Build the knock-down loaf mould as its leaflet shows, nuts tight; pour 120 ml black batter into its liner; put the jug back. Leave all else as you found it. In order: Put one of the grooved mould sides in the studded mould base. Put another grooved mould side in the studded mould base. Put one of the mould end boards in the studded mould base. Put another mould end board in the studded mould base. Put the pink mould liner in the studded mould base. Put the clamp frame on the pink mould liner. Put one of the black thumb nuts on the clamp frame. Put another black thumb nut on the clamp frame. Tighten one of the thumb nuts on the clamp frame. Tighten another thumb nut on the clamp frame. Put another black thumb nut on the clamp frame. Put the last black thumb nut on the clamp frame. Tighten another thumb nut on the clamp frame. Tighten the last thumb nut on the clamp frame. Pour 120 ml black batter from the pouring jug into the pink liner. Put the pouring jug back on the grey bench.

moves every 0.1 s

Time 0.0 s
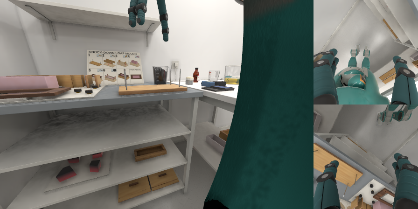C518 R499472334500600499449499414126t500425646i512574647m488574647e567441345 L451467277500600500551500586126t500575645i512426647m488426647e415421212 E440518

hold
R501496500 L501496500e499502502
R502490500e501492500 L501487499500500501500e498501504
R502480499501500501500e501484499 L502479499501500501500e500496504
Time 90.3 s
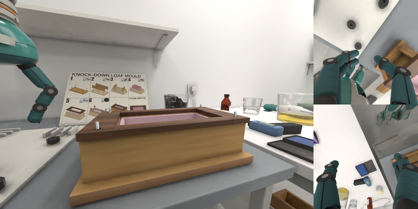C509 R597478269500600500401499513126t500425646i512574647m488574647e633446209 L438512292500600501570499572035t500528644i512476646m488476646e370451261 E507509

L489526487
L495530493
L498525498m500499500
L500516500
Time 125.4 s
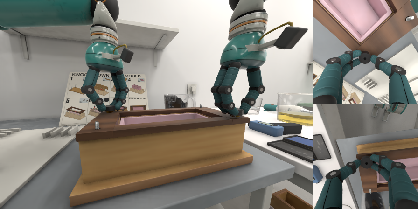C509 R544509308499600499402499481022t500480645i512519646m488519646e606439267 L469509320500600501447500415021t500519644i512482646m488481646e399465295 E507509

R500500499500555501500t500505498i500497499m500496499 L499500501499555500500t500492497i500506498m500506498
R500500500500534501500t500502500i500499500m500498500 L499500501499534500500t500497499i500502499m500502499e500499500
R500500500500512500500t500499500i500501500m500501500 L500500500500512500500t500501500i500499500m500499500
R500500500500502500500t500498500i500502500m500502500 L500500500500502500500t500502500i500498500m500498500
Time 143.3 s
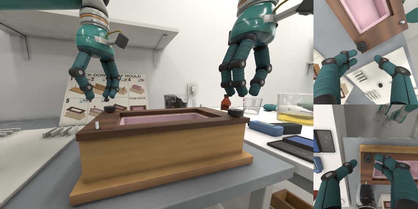C509 R546499306499600499406499466040t500471645i512528646m488528647e608436263 L464501319500600501466501406040t500529645i512472647m488472647e395459292 E507509

R521496493500466500500 L480500491500472500500
R523500492499463500500 L479502490500470500500
R523499491499462499500 L479503489500469500500
R521500489500462499500 L478504489500468500500
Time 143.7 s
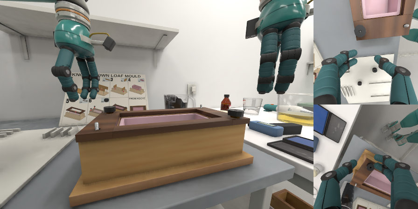C509 R556497303500600498440498420040t500471645i512528646m488528647e615439257 L454502314499600501514501401040t500529645i512472647m488472647e386458284 E507509

R520500489500462499500 L479505490500467500500
R520500489499462499500 L479506490500465500500
R520499489499462500500 L479507490500464500500
R519499488499462500500 L479508490500463500500e482493477
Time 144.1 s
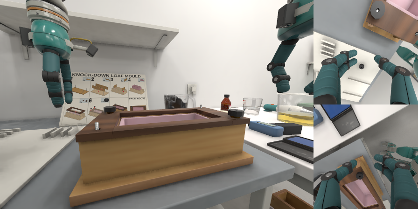C509 R564497298502600498486498401040t500471645i512528646m488528647e621442250 L446504310500600501556501417040t500529645i512472647m488472647e378457276 E507509

R519499486500462500500e511502480 L479509489500462500500e483492477
R518499485500462500500e511501479 L479511489500461500500e486494475
R517498486500462500500e510501479 L478511490500460500500
R517500486499462499500 L479513490500458500500
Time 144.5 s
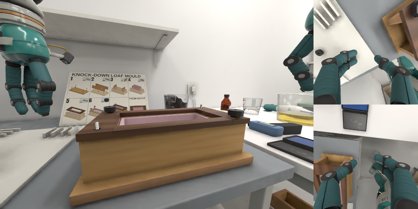C509 R573496292502600500547499412040t500471645i512528646m488528647e626443241 L435509306500600501595501468040t500529645i512472647m488472647e372454266 E507509

R516500485499462499500 L479514490500457500500
R515499484499463500500 L479514490501456500500
R515499483499462500500 L478515489501455500500
R514499482499462500500 L478516489500453500500
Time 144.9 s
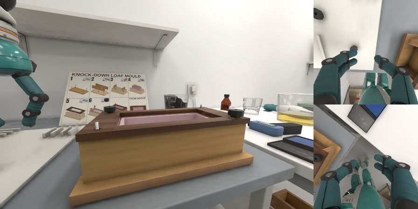C509 R579496286502600500583498445040t500471645i512528646m488528647e630444231 L427514302500600501597500524040t500529645i512472647m488472647e367452255 E507509

R514499482499462500500 L479518490500453500500
R513499482500462500500 L482520492500459500500
R513500481500462500500 L487519493500468500500
R512499480499462500500 L492513496500479500500
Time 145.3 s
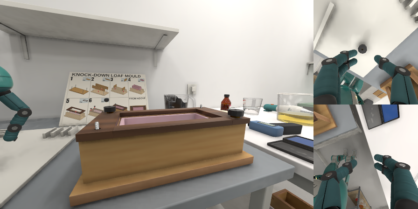C509 R586496277502600501600498506040t500471645i512528646m488528647e633445219 L418523298500600501559499580040t500529645i512472647m488472647e365450247 E507509

R511499480499462500500 L496506498500489500500
R511499480499462500500 L498502499
R510499479499462500500
R509499478499462500500e500505472 L500500500
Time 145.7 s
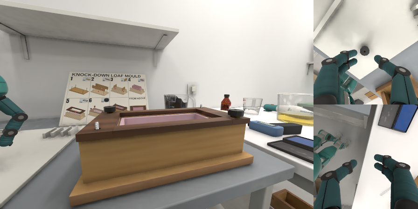C509 R590495268501600501581499558040t500471645i512528646m488528647e633446207 L417525297500600501551499586040t500529645i512472647m488472647e364449246 E507509

R509499478499463500500e499506474
R508500478499465500500e499507474
R507499480499468500500
R504500487499479500500
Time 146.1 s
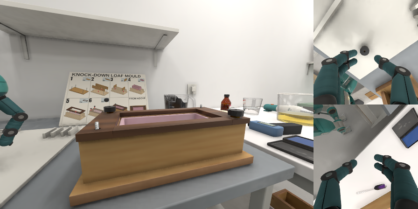C509 R593495260500600501546499589040t500471645i512528646m488528647e633449196 L417525297500600501551499586040t500529645i512472647m488472647e364449246 E507509

R502500494500489500500
hold
hold
hold
hold
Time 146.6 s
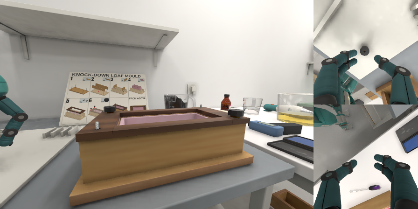C509 R594495257500600501532499595040t500471645i512528646m488528647e632449194 L417525297500600501551499586040t500529645i512472647m488472647e365449246 E507509

hold
L499511500
L498522500
R500500500 L499525500
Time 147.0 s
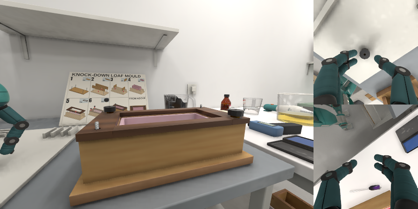C509 R594495257500600501532499595040t500471645i512528646m488528647e632449194 L417530297500600501551499586040t500529645i512472647m488472647e364451247 E507509

L500520500
L500512500
hold
hold
Lt500496500i500505500m500504500
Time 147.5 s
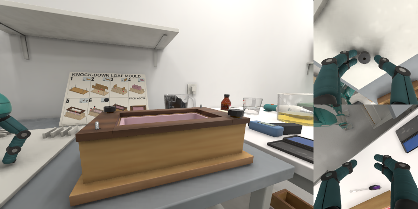C509 R594495257500600501533499595040t500471645i512528646m488528647e632449194 L417535297500600501551499586040t500529645i512472647m488472647e364452249 E507509

Lt500495500m500505500
Li500506500m500505500
Lt500495500i500506500m500505500
Lt500495500i500505500m500505500
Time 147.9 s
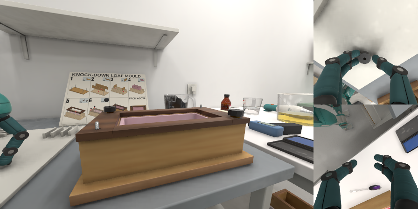C509 R594495257500600501533499595040t500471645i512528646m488528647e632449194 L417535297500600501551499586029t500523645i512478647m488477647e364452249 E507509

Lt500499500i500501500m500501500
Lt500495499i500505499m500505499
Lt500490496i500508497m500508497
Lt500488496i500510497m500510497
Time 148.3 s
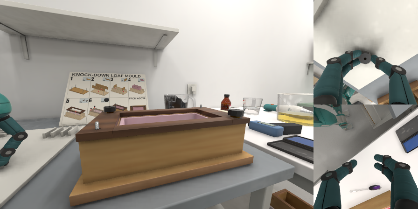C509 R594495257500600501533499595040t500471645i512528646m488528647e632449194 L417535297500600501551499586021t500519645i512482646m488481646e364452249 E507509

Lt500491497i500508498m500508498
Lt500491497i500508498
Li500507498
Lt500492498m500507498
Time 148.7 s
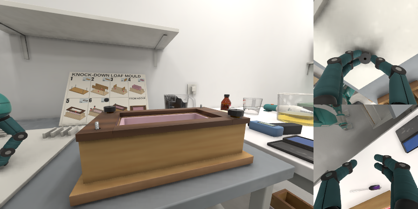C509 R594495257500600501533499595040t500471645i512528646m488528647e632449194 L417535297500600501551499586020t500519645i512483646m488481646e364452249 E507509

L500497500t500493498i500506498m500506498
L500483500t500494498i500505498m500505498
L502469501
L513462505t500495499i500504499m500504499
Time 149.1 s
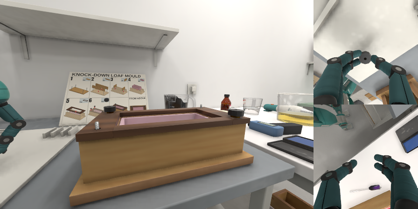C509 R594495257500600501533499595040t500471645i512528646m488528647e632449194 L418526297500600501551499586021t500520645i512483646m488481646e365450247 E507509

L526463509t500494498
L539467514499499500500e512509539
L548470518499497500500e519510551
L552473519500495500500e528509556
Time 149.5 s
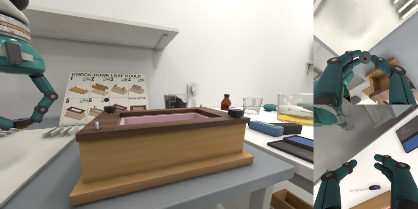C509 R594495257500600500533499595040t500471645i512528646m488528647e632449194 L432513302500600500550500587021t500520645i512482647m488481646e369453261 E507509

L553475518500492500500t500495499e533505554
L552477518500490500500
L551480518500488500500
L552483518500485500500
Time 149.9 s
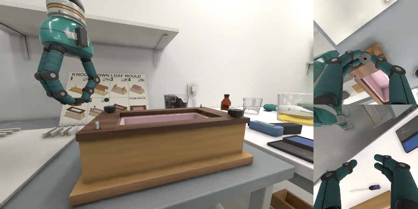C509 R594495257500600501533499595040t500471645i512528646m488528647e632449194 L455503310500600500537500593021t500520645i512482647m488481646e386455283 E507509

L551484518501482500500t500496499i500503499m500503499
L551486518501479500500t500497499
L551489518500478500500
L552492518500475500500i500502499m500502499
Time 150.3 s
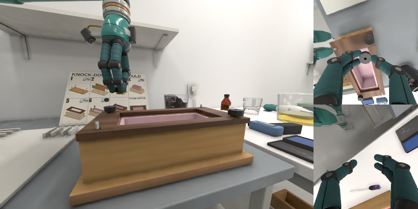C509 R594495257500600500533499595040t500471645i512528646m488528647e632449194 L477497317500600500508500600022t500520645i512482647m488481646e407453297 E507509

L552494518501473500500
L552496518501471500500e551491512
L550498518501469500500t500496498i500503499m500503499
L551500518502466500500t500495498i500504499m500504499
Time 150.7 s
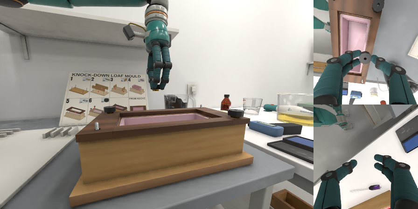C509 R594495257500600500533499595040t500471645i512528646m488528647e632449194 L502495326499600499459500591022t500520645i512482646m488480646e430450303 E507509

L551503518501463499500m500505499
L552505519501461499500t500493498i500506499m500506499
L551508519501459500500i500506498
L548510517502457500500
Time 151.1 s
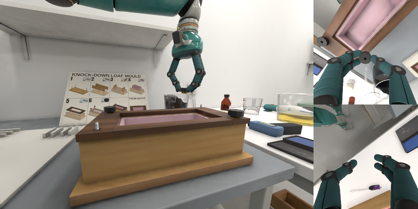C509 R594495257500600500533499595040t500471645i512528646m488528647e632449194 L525498333499600499415500553021t500520645i512483647m488481647e455450302 E507509

L545511516502456499500t500494498i500505498
L534512512502466499500i500504499m500504499
L520515508501482499500t500495499
L508513505501493499500
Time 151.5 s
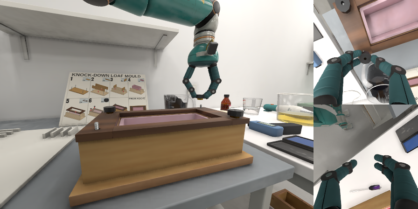C509 R594495257500600500532499595040t500471645i512528646m488528647e632449194 L537504337500600499401500515021t500520645i512482647m488481647e475454296 E507509

L503508503501497500500i500504499
Lt500496499i500503499m500503499
Lt500497499
Li500502499m500502499
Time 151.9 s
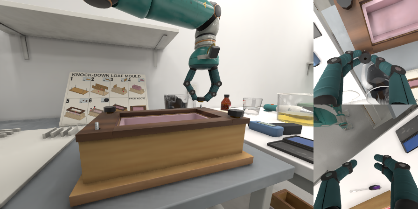C509 R594495257500600501533499595040t500471645i512528646m488528647e632449194 L538505338499600500401499513021t500520645i512482647m488481647e476455296 E507509

L500500500
Lt500497499
hold
Lt500495498i500503499m500504499
hold
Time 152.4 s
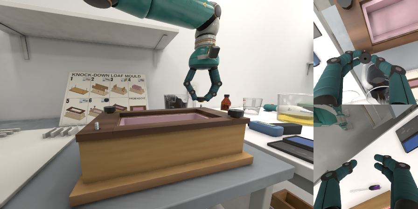C509 R594495257500600501533499595040t500471645i512528646m488528647e632449194 L538505338499600500401499513022t500520645i512482646m488481646e476455296 E507509

Li500504499
L500501499500496500500t500495498m500505499
L501502499500490500500t500494498i500505499
L501503499500486501500
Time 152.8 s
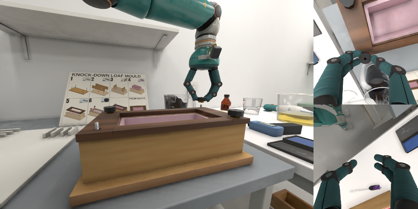C509 R594495257500600501533499595040t500471645i512528646m488528647e632449194 L538505337499600500400499506021t500520645i512482647m488481647e476455296 E507509

L501503498500486501500
L501505498500490500500
L500507499
L499508500t500495499i500504499m500504499
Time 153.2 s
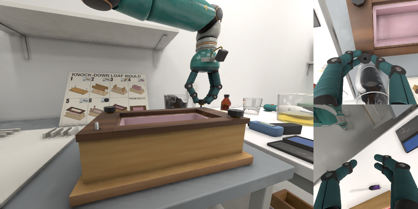C509 R594495257500600501533499595040t500471645i512528646m488528647e632449194 L538508337499600500400499491021t500520645i512482647m488481647e476456296 E507509

L500507500t500496499i500503499
L500505500t500498499i500502499m500502499
Lt500500499i500499500m500499500
Lt500501500i500498500m500498500
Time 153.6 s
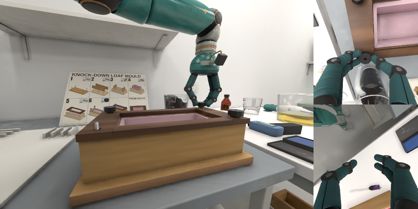C509 R594495257500600501533499595040t500471645i512528646m488528647e632449194 L538510337499600500400499492023t500521645i512482647m488480647e476457296 E507509

Lt500503500i500497500m500497500
Lt500504500i500496500m500496500
Lt500507500i500492500m500494500
Lt500505500
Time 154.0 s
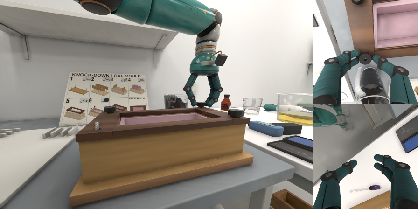C509 R594495257500600501533499595040t500471645i512528646m488528647e632449194 L538510337499600500400499492034t500526645i512476647m488475647e476457296 E507509

hold
hold
hold
hold
L496484500500501500500t500501500i500499500m500499500
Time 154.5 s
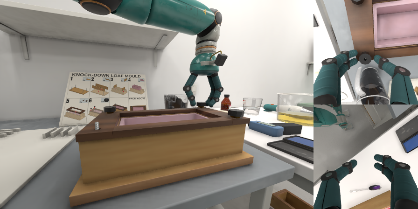C509 R594495257500600501533499595040t500471645i512528646m488528647e632449194 L538510337499600500400499492038t500528645i512473647m488473647e476457296 E507509

L490470499500504500500
L476473496500515500500
L462486494499527500500
L451493494499532500500
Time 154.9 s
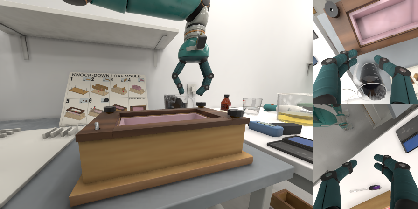C509 R594495257500600501533499595040t500471645i512528646m488528647e632449193 L526499335499600501402499519040t500529645i512472647m488472647e463451300 E507509

L446496492499533500500
L444497491499531500500
L444498491499528500500
L445500492499525501500
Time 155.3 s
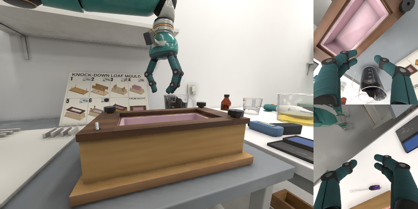C509 R594495257500600501533499595040t500471645i512528646m488528647e632449193 L502498332500600501420499560040t500529645i512472647m488472647e436450303 E507509

L445501492499524501500
L445502492499521500500
L445503492499519500500
L444504492499517501500
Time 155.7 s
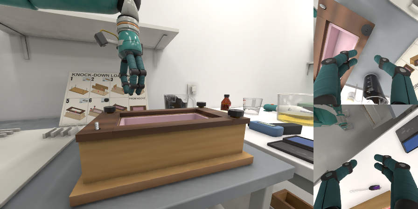C509 R594495257500600501533499595040t500471645i512528646m488528647e632449193 L478499329500600501442499581040t500529645i512472647m488472647e413451299 E507509

L444505492499515501500
L445506492499513500500
L445508492499511500500
L444509492499509500500
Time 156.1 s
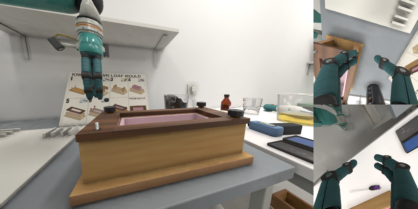C509 R594495257500600501533499595040t500471645i512528646m488528647e632449193 L457501326500600501456499590040t500529645i512472647m488472647e392453288 E507509

L445510492499508500500
L445511492500506501500
L445513492500505501500
L444514492
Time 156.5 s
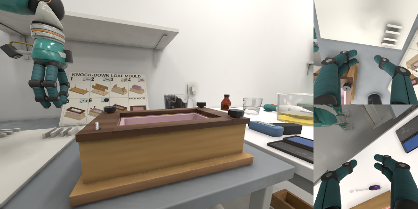C509 R594495257500600501533499595040t500471645i512528646m488528647e632449193 L430507323500600501466499594040t500529645i512472647m488472647e377454273 E507509

L445515492499501500500
L444516492
L445517492500499500500
L445518492500497500500
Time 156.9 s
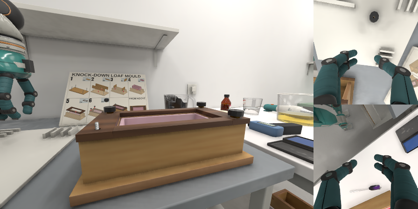C509 R594495257500600501533499595040t500471645i512528646m488528647e632449193 L409513320500600500466500594040t500529645i512472647m488472647e368453257 E507509

L445520492500496500500
L450521493501496501500
L458522494500496501500
L472517496
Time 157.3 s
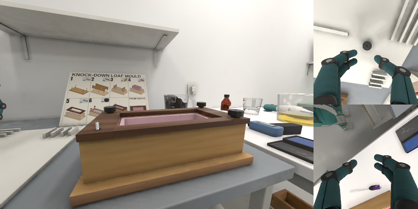C509 R594495257500600501533499595040t500471645i512528646m488528647e632449194 L386524317500600500460500592040t500529645i512472647m488472647e364451247 E507509

R500500500 L485509498500499500500
L494503499
hold
hold
hold
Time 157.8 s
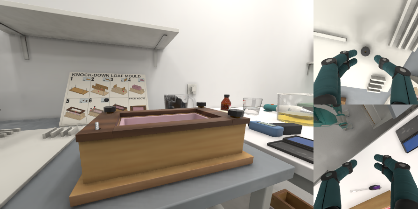C509 R594495257500600501533499595040t500471645i512528646m488528647e632449193 L383525316500600500460500592040t500529645i512472647m488472647e364450245 E507509

hold
L500511501
L500522502
L500525502
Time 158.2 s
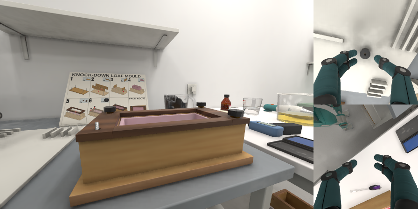C509 R594495257500600501533499595040t500471645i512528646m488528647e632449194 L383530317500600500460500592040t500529645i512472647m488472647e364452247 E507509

L500520501
L500511500
hold
hold
Lt500497500i500504500m500504500
